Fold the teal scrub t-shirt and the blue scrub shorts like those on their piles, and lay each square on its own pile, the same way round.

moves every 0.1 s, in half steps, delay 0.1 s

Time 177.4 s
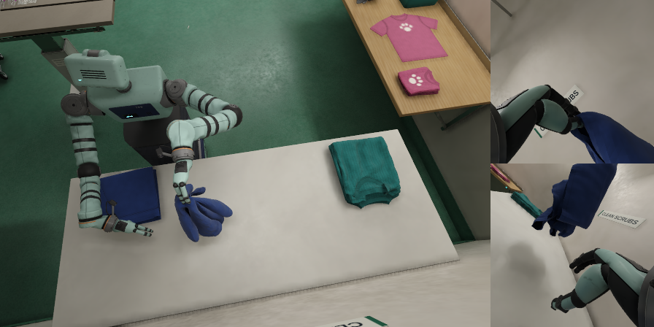C568 R392748271544589490585455472060t513503605i518575606m503576605e317748337 L454666285512571430488571570000t513471605i518459605m503459607e483695379

R476498499 L476496501 B501511500
R474498499 L474496499 B500511500
R472496501 L470494498 B500512500
R470494500 L469492502 B501513501
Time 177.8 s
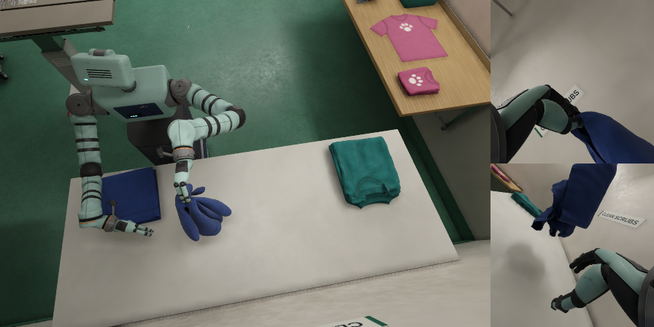C568 R392748271543589490585455472060t513503605i518575606m503576605e319749337 L454666285512571430488570570000t513471605i518459605m503459607e486695377

R470496500 L469496502 B501514501
R472498501 L470498500 B501515500
R470496498 L470496500 B501515500
R468496498 L468494500 B500515501
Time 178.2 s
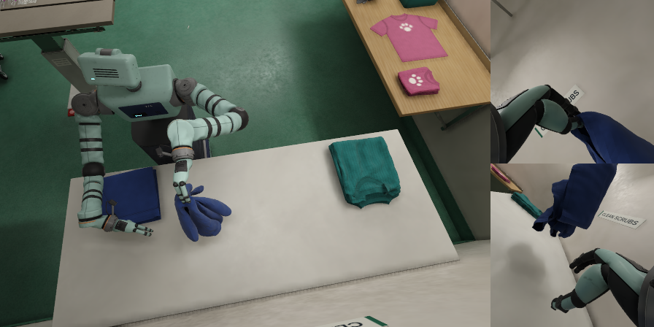C568 R392748271544589490585455473060t513503605i518575606m503576605e322750338 L454666285512571430488571570000t513471605i518459605m503459607e491694374

R466496500 L464494500 B500515501
R466496502 L466494502 B501516500
R466496500 L466496500 B501516500
R466498498500502500500 L466496498 B501516500
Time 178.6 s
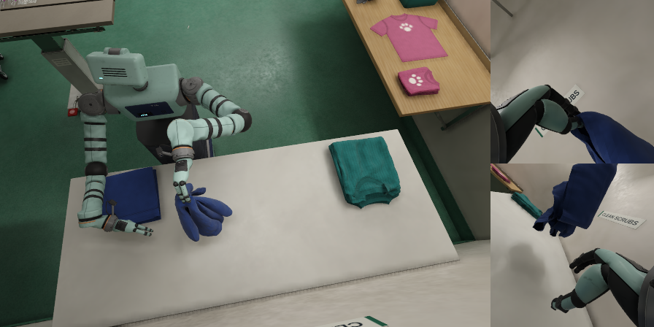C568 R392748272544589490585455473060t513503605i518575606m503576605e324750339 L454665285512571430488571570000t513471605i518459605m503459607e494693371

R466498498 L464496500 B501517501
R464496500 L464496500 B501517501
R466496500 L466496500 B501517500
R464496500 L464494500e478492485 B501517500
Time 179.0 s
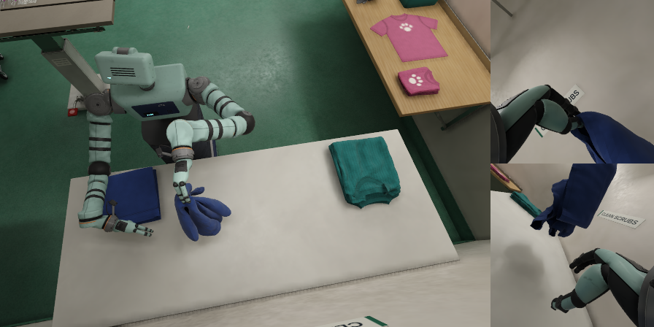C568 R392748271544589489585455472060t513503605i518575606m503576605e327751340 L454665285512571430487571570000t513471605i518459605m503459607e496692369

R464496500 L466494500 B500517501
R466496500 L466494502500502500500 B500516501
R468496500 L466496502 B501516500
R466496498 L466496500 B501516500
